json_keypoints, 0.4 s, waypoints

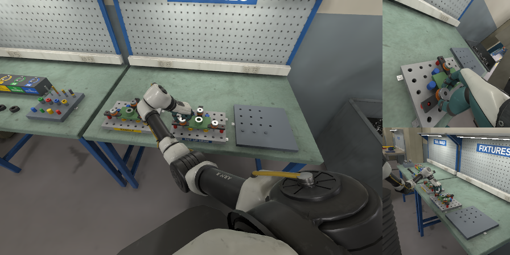R 550 -273 950, 0 0 -100, -6 -100 0, 29, tips 15 23 124, 25 67 126, 6 68 125, -10 41 57, -22 41 51. Base. Head -30 50. Camera 61 -41 1535, 55 -32 -77, -50 -87 0
{"arm": {"points": [550.5, -273.5, 1069.5, 551.8, -248.8, 949.6, 548.8, -297.8, 949.5], "thumb": [15.4, 23.4, 124.1], "index": [24.6, 67.3, 125.6], "middle": [5.7, 67.5, 125.4], "ring": [-10.0, 40.7, 57.0], "little": [-22.0, 40.7, 51.4]}, "base": [0.0, 0.0, 0.000], "head": [-0.522, 0.871]}

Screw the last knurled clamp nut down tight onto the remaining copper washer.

{"arm": {"points": [549.2, -273.0, 1069.7, 527.6, -253.6, 949.7, 571.0, -292.2, 949.7], "thumb": [15.3, 20.5, 124.2], "index": [23.6, 74.3, 124.6], "middle": [5.8, 73.4, 125.2], "ring": [-9.9, 40.6, 63.9], "little": [-21.4, 39.3, 58.2]}, "base": [0.1, -0.1, 0.000]}
